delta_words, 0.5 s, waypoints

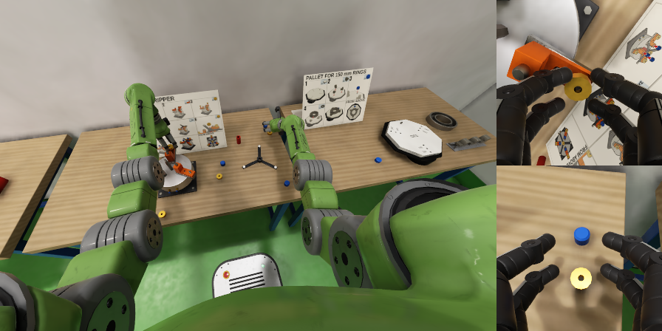R 127 666 733, -29 63 72, 93 0 37, 45, tips 18 -31 146, 18 31 146, -18 31 146, -18 -30 146. L -374 596 515, 0 100 0, -67 0 74, 17, tips 18 18 147, 18 -15 145, -18 -23 147, -18 17 146. Base. Camera 737, 0 83 56, 100 0 0

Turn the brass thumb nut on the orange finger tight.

R right 0t500500500i500500500m500500500r500500500 L right 1 down 1 near 1 ccw 64 open 3t500499500i500496502m500505499r500500500 B500500500
